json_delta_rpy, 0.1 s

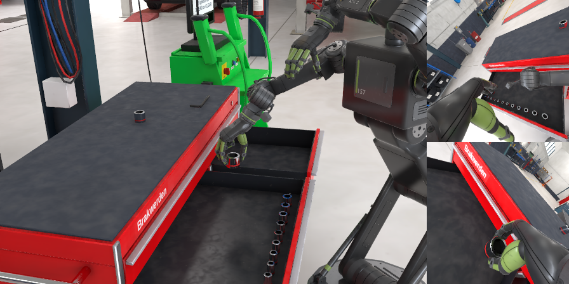R 536 -173 923, -1 -1 -100, 96 -29 0, 37, tips 15 20 124, 24 73 126, 6 72 125, -10 42 56, -22 41 51. L 358 -46 1221, 0 0 -100, -100 0 0, 96, tips 15 12 123, 21 -106 124, 4 -106 125, -13 -107 122, -28 -104 102. Camera 1309 1098 1606, -45 -81 -38, -87 49 -3

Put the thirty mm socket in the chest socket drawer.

{"right": {"position": {"x": -6.2, "y": 5.8, "z": -22.8}, "rotation": {"roll": 0.1, "pitch": -0.1, "yaw": 0.1}, "grip": 0.23}}
